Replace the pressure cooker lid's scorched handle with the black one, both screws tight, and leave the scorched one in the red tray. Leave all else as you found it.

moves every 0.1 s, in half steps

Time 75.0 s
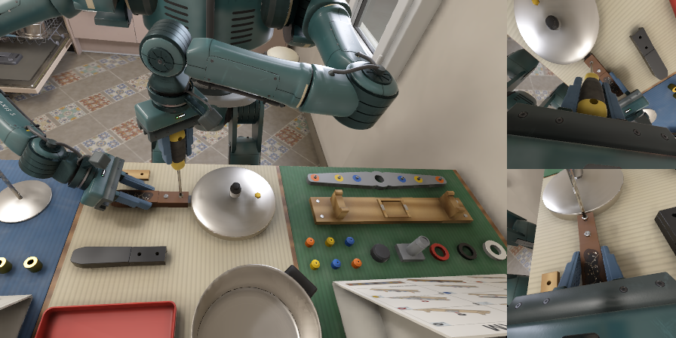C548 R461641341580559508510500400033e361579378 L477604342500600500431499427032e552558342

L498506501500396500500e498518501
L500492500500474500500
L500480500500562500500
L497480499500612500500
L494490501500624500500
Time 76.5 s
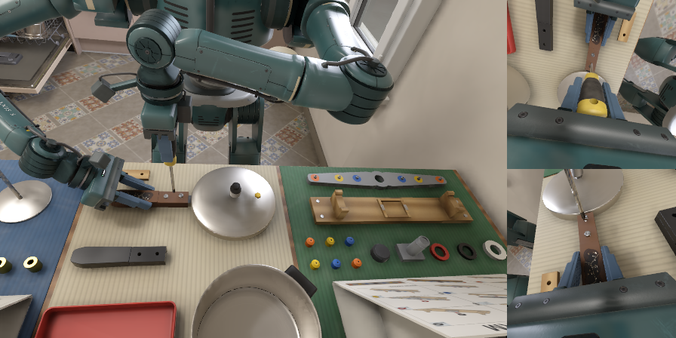C548 R461640341580559508510500400033e361579378 L473601341499600500505500600032e548555342

L493500499500624500500
L493500499500624500500
L493500499499624498500
L493500499499622498500
L494498501500624500500
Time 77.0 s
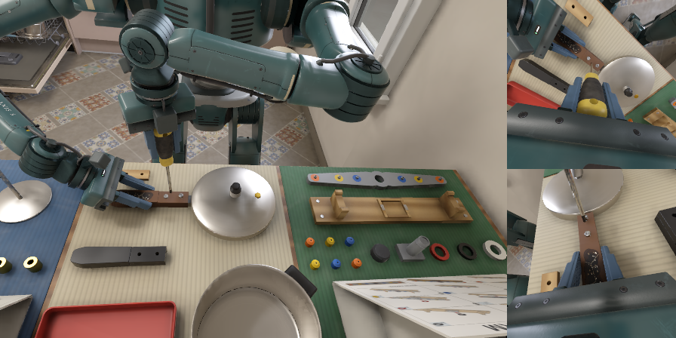C548 R461641341580559508510500400033e361579378 L471601341500600500591500540032e546555341

L494498501500624500500
L493500499500624500500
L491500500500624500500
L493500499500624500500
L493500499500624500500e491504500
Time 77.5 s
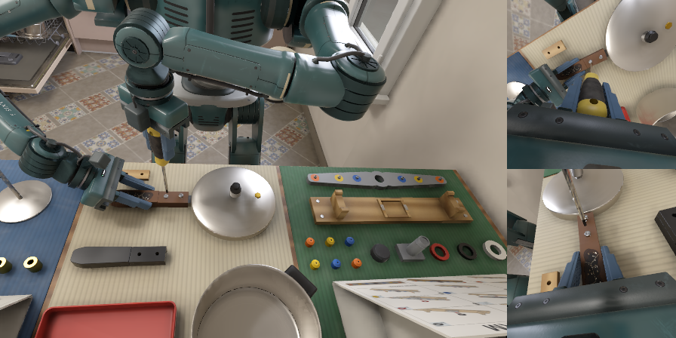C548 R461641341580559508510500400033e361579378 L469601341499600500577501436032e545554341

L494500501499624498500
L494500501499616498500
L496498500500574500500
L499500498500530500500
L500500500
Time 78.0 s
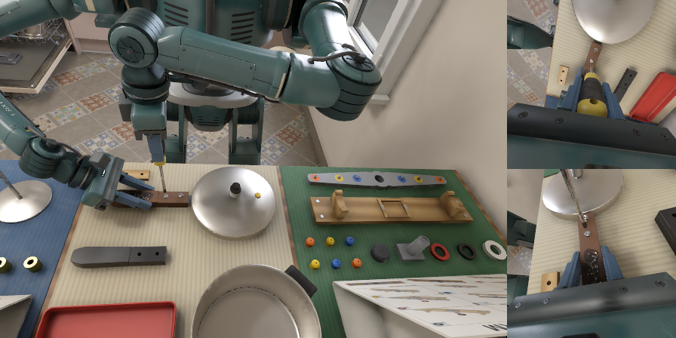C548 R461641341580559508510500400033e361579378 L468601341500600500521500402032e543554341

hold
hold
L500510500
L500522500501502502500
L500526500
L502520499500492500500
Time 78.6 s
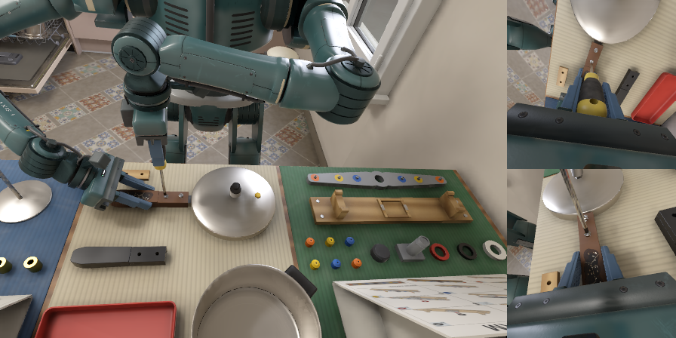C548 R461641341580559508510500400033e361579379 L468605341499600500520500402032e544556341

L500510500500450500500
L500510500500406500500
L500510500500380500500
L500510500500374500500
L500510500501374502500e503516501
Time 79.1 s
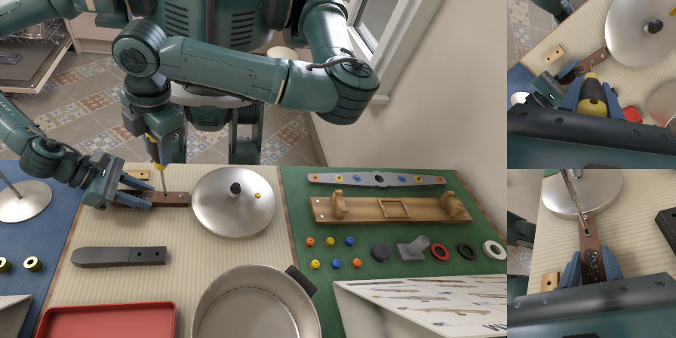C548 R461640341580559508509500400033e361579378 L468605341500600500583500444032e543556341

L502510499501376502500e503516501
L502510499501376502500e503514501
L500508500501374502500e503512501
L500508500500374500500e496516502
L500508500500374500500e496516502
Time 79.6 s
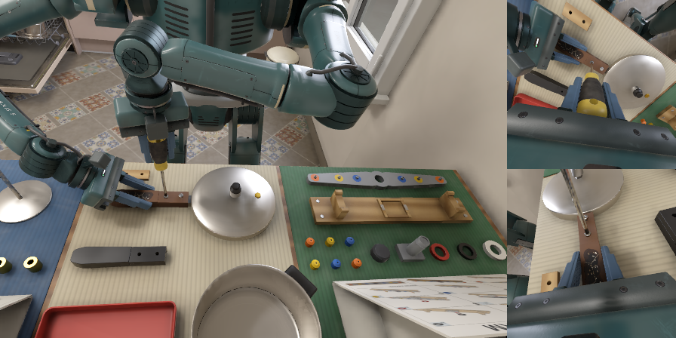C548 R461640341580559508509500400033e361579378 L468605341499600500592501539032e543559341

L500508500501374502500e503512501
L500508500501374502500
L500508500501376502500
L500508500501376502500
L500508500501374502500
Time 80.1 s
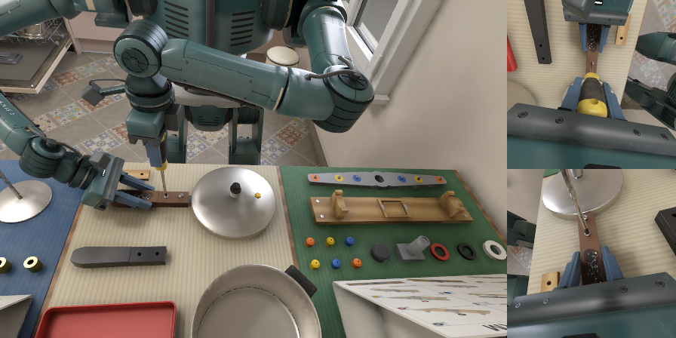C548 R461640341580559508509500400033e361579378 L469605341499600500496500600032e543561342

L500508500501374502500
L498508501500374500500e500498500
L498508501500376500500e502490499
L500508500501376502500e502492499
R500502500 L500508500501374502500e504504500
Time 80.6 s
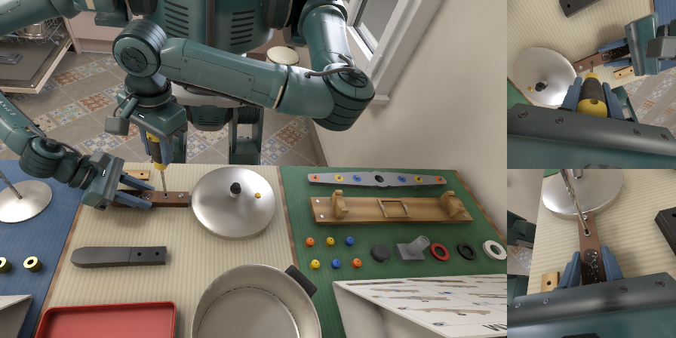C548 R461640341580559508509500400033e361579378 L468605341500600500409500541032e543560342

L499508498501374502500e503512501
L499508498500374500500e496516502
L499508498500374500500e496514502
L500508500500374500500
L500508500501374502500
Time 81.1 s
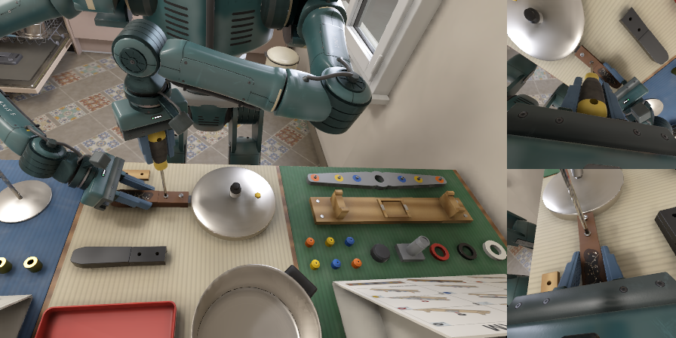C548 R461640341580559508509500400033e361579378 L468605341500600500423500436032e543562342

L500506500500392500500
L499498498500474500500
L500488500500564500500e503466497
L500486500500614500500e503462497
L500492500498624501500e504476498
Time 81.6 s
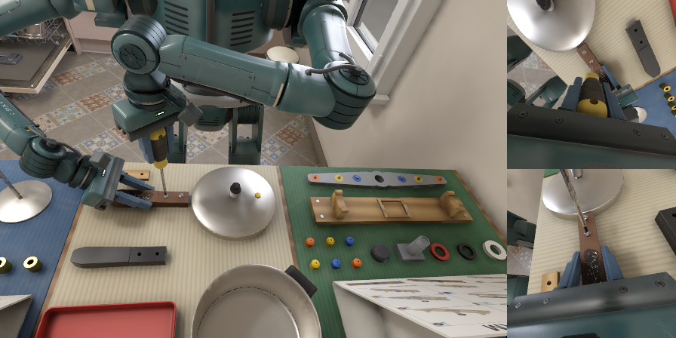C548 R461640341580559508509500400033e361579378 L468603341500600500423500436032e543558341

L500500500500626500500
L502500499500626500500
L500498500500626500500
L500498500498626501500
L500500500498624501500
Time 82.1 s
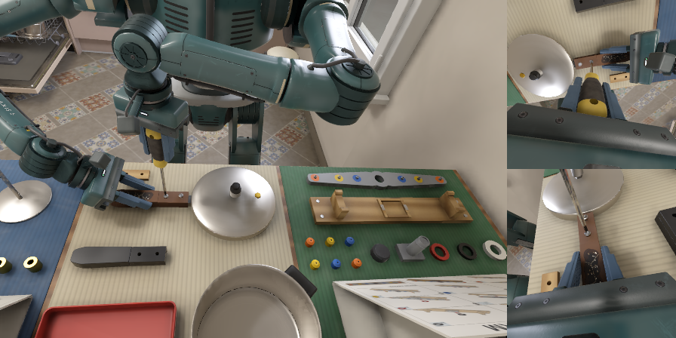C548 R461641341580559508509500400033e361579378 L468603341499600500409499542032e544556341

L500500500500624500500
L500500500499626498500
L499500498499626498500
L500500500500626500500
L500500500500626500500
